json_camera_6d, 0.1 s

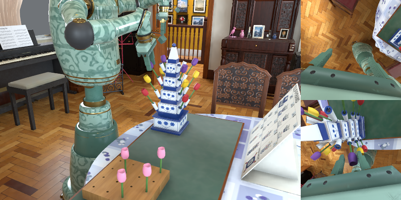R 2 -155 1112, 18 76 62, -33 64 -69, 39. L 80 -423 1578, -1 94 34, -14 34 -93, 110. Base. Camera 568, 1 -94 -34
{"right": {"position": [0.002, -0.155, 1.112], "rotation": [0.927, 0.078, -0.367, -0.328, 0.643, -0.692], "gripper": 0.039}, "left": {"position": [0.080, -0.423, 1.578], "rotation": [0.990, 0.057, -0.127, -0.139, 0.339, -0.930], "gripper": 0.110}, "base": [0.000, 0.000, 0.000]}

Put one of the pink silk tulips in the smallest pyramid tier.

{"right": {"position": [-0.001, -0.159, 1.109], "rotation": [0.927, 0.077, -0.367, -0.327, 0.643, -0.692], "gripper": 0.039}, "left": {"position": [0.080, -0.423, 1.578], "rotation": [0.990, 0.057, -0.127, -0.139, 0.340, -0.930], "gripper": 0.110}, "base": [0.000, 0.000, 0.000]}
